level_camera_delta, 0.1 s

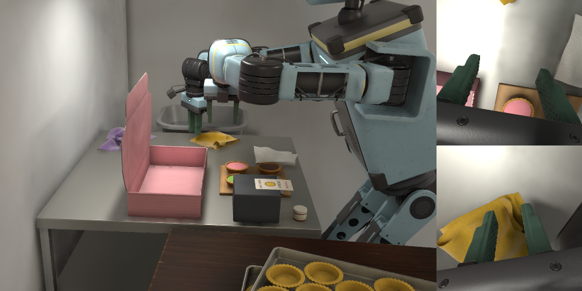R -64 537 1594, 0 100 0, -57 0 82, 28. L 26 446 1436, 1 98 21, 100 0 -4, 65. Base. Camera 580, 1 35 94, 100 -3 0

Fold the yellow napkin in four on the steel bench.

R499479503500494500500 L500500500
